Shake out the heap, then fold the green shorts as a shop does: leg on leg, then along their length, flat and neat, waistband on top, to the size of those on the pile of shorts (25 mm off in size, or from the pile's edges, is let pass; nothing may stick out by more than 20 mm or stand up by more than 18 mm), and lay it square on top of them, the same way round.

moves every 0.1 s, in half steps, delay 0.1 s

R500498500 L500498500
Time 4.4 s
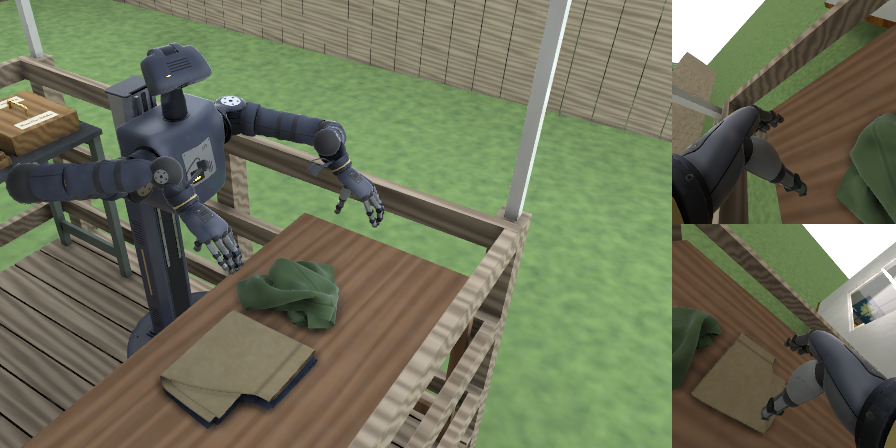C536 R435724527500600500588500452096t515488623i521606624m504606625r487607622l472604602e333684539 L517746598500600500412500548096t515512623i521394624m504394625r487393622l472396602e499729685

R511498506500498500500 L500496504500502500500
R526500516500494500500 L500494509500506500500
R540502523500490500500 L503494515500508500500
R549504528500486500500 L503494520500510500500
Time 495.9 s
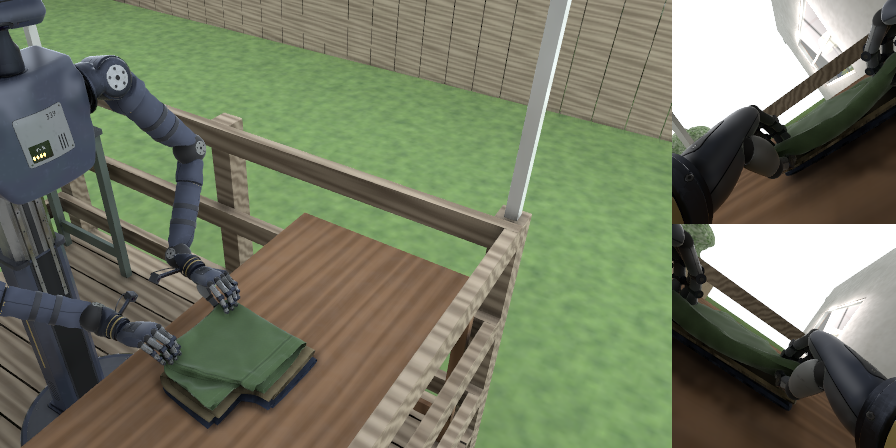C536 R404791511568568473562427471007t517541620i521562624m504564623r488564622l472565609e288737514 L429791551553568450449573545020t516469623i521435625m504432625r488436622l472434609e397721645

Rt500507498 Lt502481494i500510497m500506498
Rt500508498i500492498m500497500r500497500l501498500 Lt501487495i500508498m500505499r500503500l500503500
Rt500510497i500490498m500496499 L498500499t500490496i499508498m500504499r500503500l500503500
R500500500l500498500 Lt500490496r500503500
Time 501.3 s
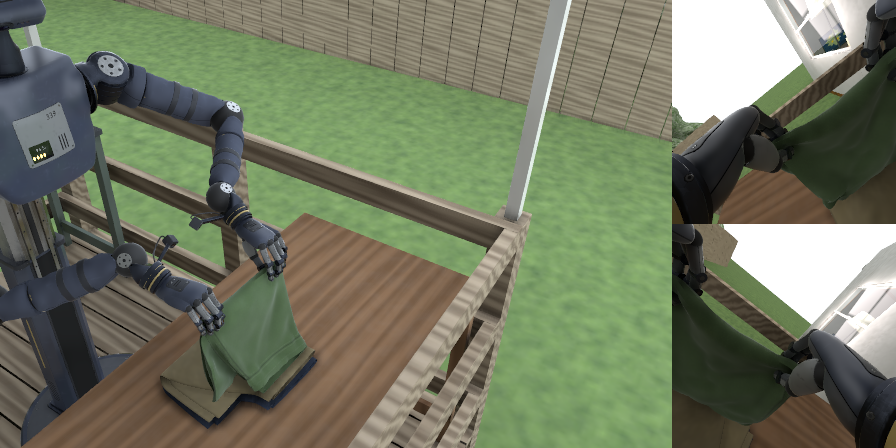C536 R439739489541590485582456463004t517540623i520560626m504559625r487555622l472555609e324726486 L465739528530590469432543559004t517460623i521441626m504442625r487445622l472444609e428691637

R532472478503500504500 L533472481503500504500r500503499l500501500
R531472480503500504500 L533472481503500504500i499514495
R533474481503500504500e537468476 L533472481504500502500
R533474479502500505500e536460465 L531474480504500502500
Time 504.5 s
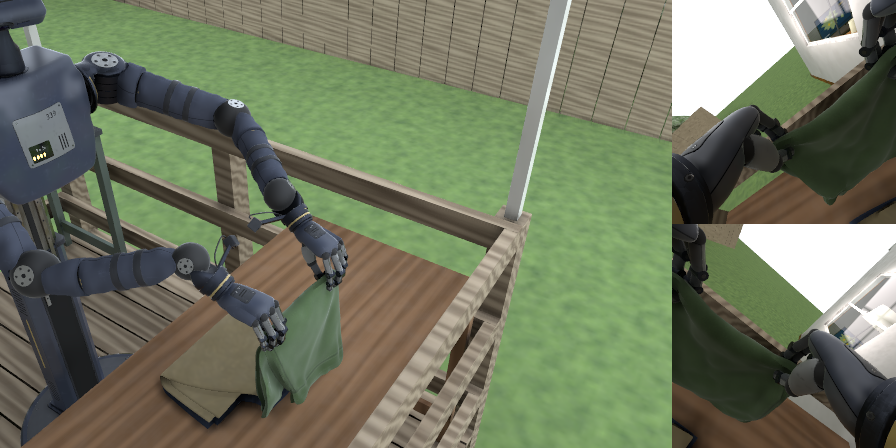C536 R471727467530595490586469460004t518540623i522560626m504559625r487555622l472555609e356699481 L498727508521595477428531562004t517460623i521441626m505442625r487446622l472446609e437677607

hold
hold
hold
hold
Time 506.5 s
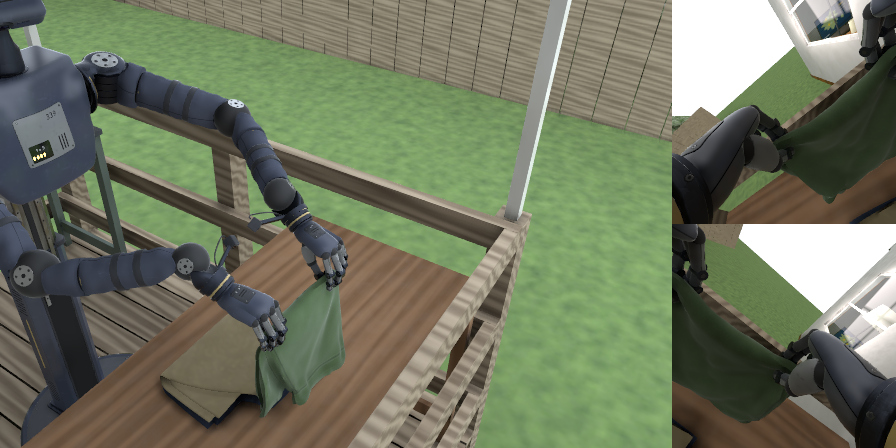C536 R471727467530595490586469460004t518540623i522560626m504559625r487555622l472555609e356699481 L498727508521595477428531562004t517460623i521441626m505442625r487446622l472446609e437677607

R496510503499500497500 L496510503
R496516503 L495514502
R496516503 L496514503498500499500
R495516504498502499500 L495516502
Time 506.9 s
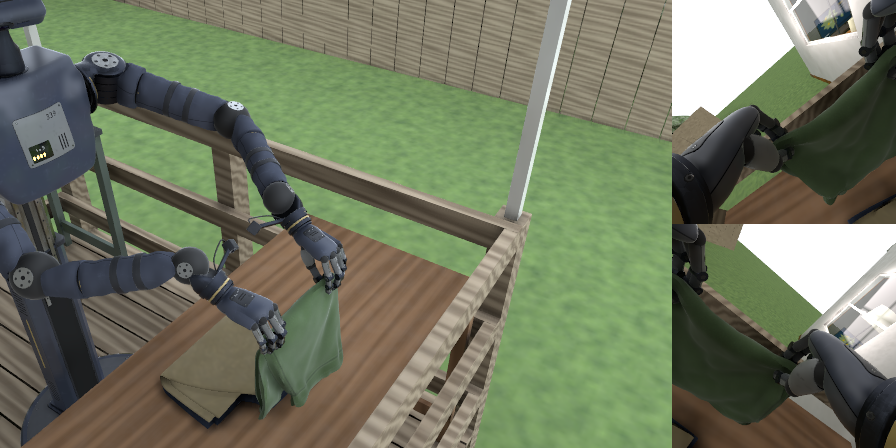C536 R471730467531595490586468460004t518540623i522560626m504559625r487555622l472555609e355701482 L497731508521595476428532562004t517460623i521441626m505442625r487446622l472446609e436679607

R494518503 L494518503499500497500e498508504
R493520505499500497500 L491520504
R491522504 L491520504
R490522506499500497500 L490520506498500499500
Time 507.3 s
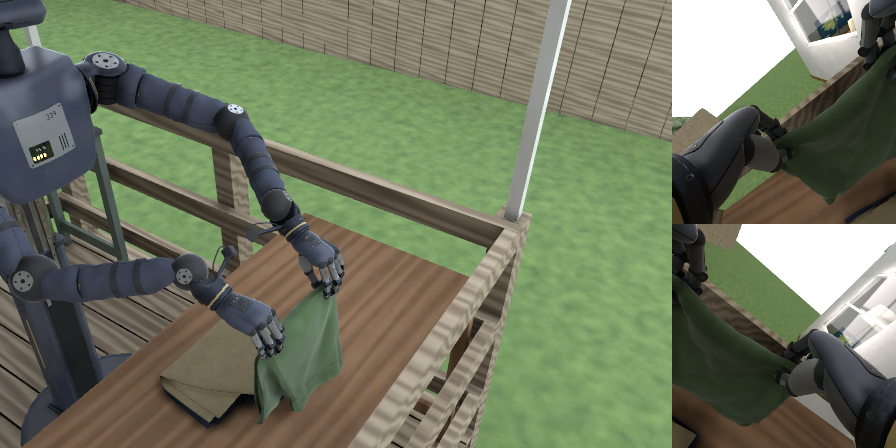C536 R470735468532594489585466460004t518540623i522560626m504559625r487555622l472555609e353704483 L496736509523594476429533562004t517460623i521441626m505442625r487446622l472446609e435681608

R490522506 L490522506
R489522508498500499500 L488524510499498497500
R488522510497500496500 L486524509497498496500
R483524511e479518501 L483524511497500496500
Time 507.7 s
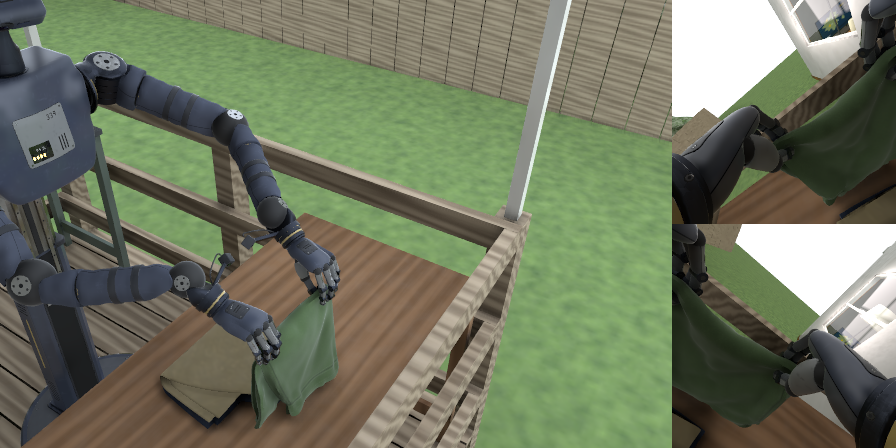C536 R468741470534593488585464461004t518540623i522560626m504559625r487555622l472555609e350708484 L493741510524594474429535561004t517460623i521441626m505442625r487446622l472446609e434686610

R480524512499500497500 L478524511
R477524513499500497500 L477524513499500497500
R476526517497500496500 L476524515497500496500
R474526516497500496500 L475526518497500496500
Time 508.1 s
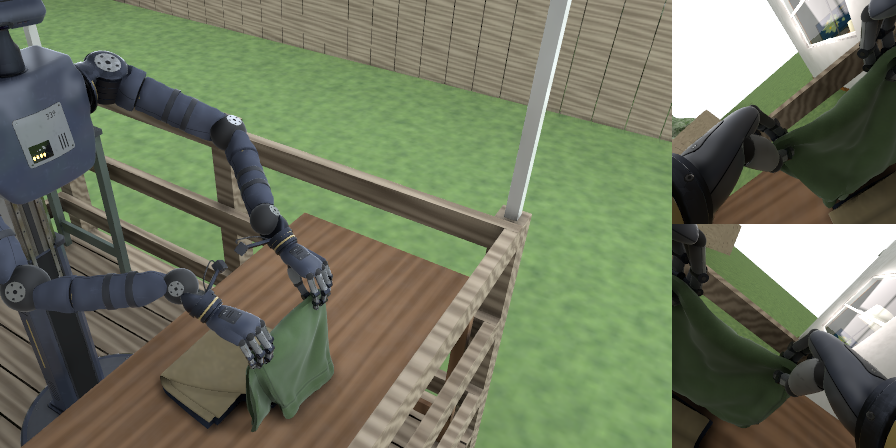C536 R463747473536592487584462461004t518540623i522560626m504559625r487555622l472555609e345713485 L489747513526593473430537561004t517460623i521441626m505442625r487446622l472446609e431692614

R473526517499500497500 L475524518497500496500
R473524517499500497500 L473524517496500498500
R472524519497500496500 L472524519496500498500
R470522518497500496500 L469524520497500496500
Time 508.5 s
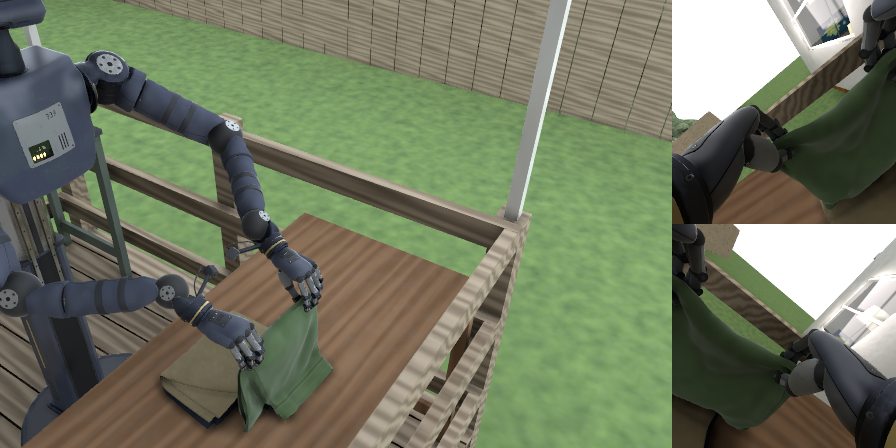C536 R457753477538591486583459461004t518540623i522560626m504559625r487555622l472555609e338719487 L483753517528591471430540560004t517460623i521441626m505442625r487446622l472446609e428698619

R469520520498500495500 L469522520497500496500
R467520519498500495500 L467520519497500496500e482522527
R467520521498500495500 L467520521497500496500e482520527
R467520521497500496500 L466518523496500495500e478524529
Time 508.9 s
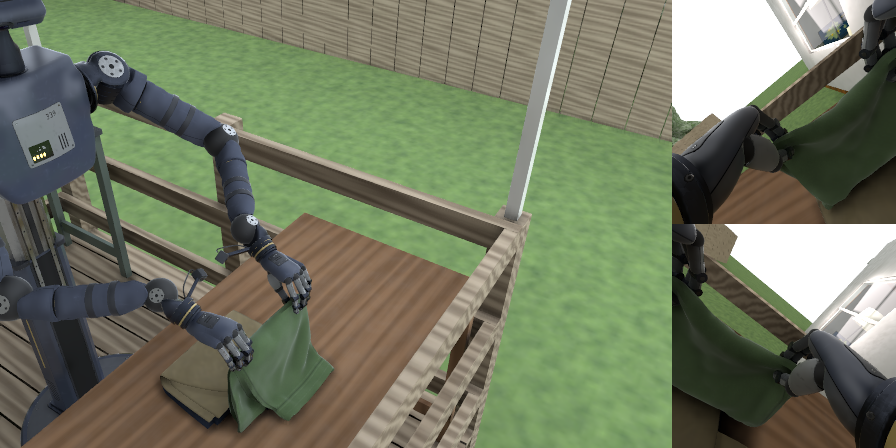C536 R451758481542590484581456462004t518540623i522560626m504559625r487555622l472555609e330725490 L476758521531590469432543559004t517460623i521441626m505442625r487446622l472446609e423704625

R466520523497500496500 L466518523496500495500
R466520523498500495500 L466520523497500496500
R468520522498500495500 L468520522497500496500
R467520521497500496500e465516516 L467520521496500495500
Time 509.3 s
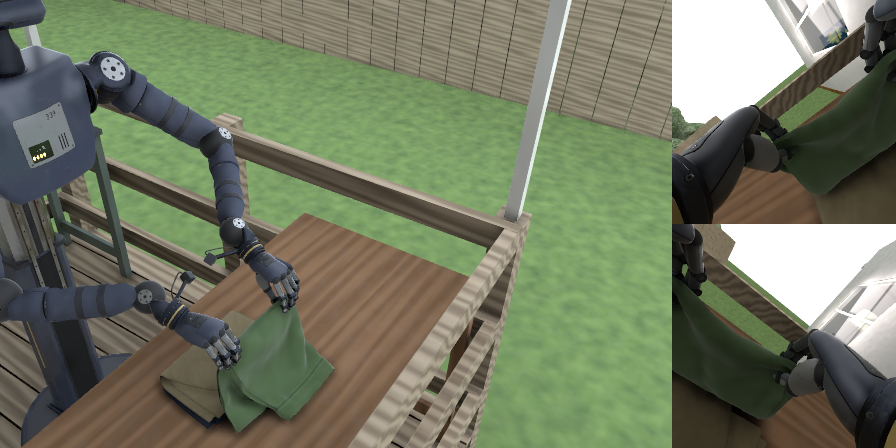C536 R443763486545588483580452463004t518540623i522560626m504559625r487555622l472555609e322729494 L469763526534588467433547557004t517460623i521441626m505442625r487446622l472446609e418709631

R467520521498500495500e465516516 L467520521496500495500
R467520521498500495500 L467520521497500496500
R468520522497500496500 L468520522497500496500
R469520520497500496500 L468520522496500495500
